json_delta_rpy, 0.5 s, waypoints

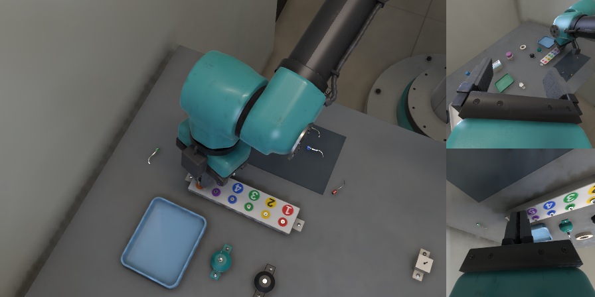R 894 -32 30, 25 6 -97, -23 97 0, 4. L 599 200 293, 97 -7 -24, -17 -89 -42, 94. Camera 968 188 656, -17 -35 -92, -83 55 -6

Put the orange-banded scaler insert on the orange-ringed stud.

{"right": {"position": {"x": 0.0, "y": 0.2, "z": 4.0}, "rotation": {"roll": 0.0, "pitch": -0.1, "yaw": 0.0}, "grip": 0.20}, "left": {"position": {"x": -0.2, "y": -0.1, "z": 0.1}}}
